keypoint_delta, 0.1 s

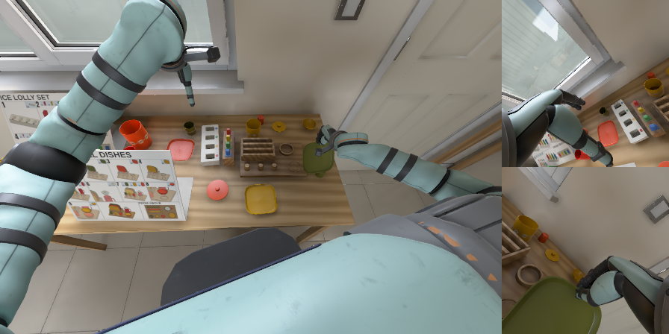R 273 549 445, -3 97 24, 1 -24 97, 0, tips 11 34 104, 18 40 104, 3 43 104. L -155 301 408, 0 100 0, 33 0 -94, 81, tips 13 10 103, 18 -89 104, 3 -89 105. Base. Camera 727, 1 86 51, 100 -2 0

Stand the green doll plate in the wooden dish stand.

R500500500500501496500499505t506535478i497476483m501488493 L500500500499501501499500501 B499499503
